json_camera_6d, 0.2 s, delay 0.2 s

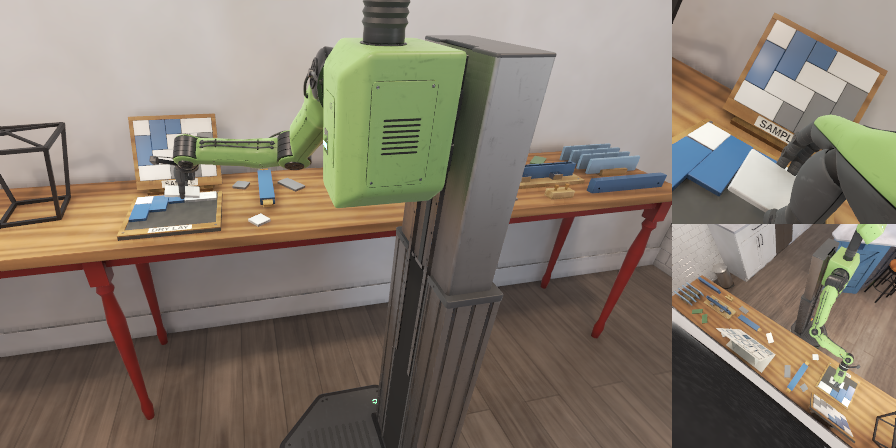R -480 -109 1238, -22 78 59, -26 -63 73, 45, tips 14 17 124, 23 77 125, 6 77 125, -10 43 56. Base. Camera 628, 2 -86 -51
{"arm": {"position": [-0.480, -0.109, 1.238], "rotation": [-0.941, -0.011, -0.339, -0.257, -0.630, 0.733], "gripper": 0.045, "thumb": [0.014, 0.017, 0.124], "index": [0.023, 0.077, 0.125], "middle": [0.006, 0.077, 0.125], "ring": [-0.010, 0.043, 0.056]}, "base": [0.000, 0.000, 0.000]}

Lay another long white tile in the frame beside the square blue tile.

{"arm": {"position": [-0.486, -0.079, 1.260], "rotation": [-0.978, 0.098, -0.182, -0.207, -0.510, 0.835], "gripper": 0.030, "thumb": [0.016, 0.031, 0.122], "index": [0.023, 0.070, 0.124], "middle": [0.006, 0.070, 0.124], "ring": [-0.010, 0.043, 0.056]}, "base": [0.000, 0.000, 0.000]}
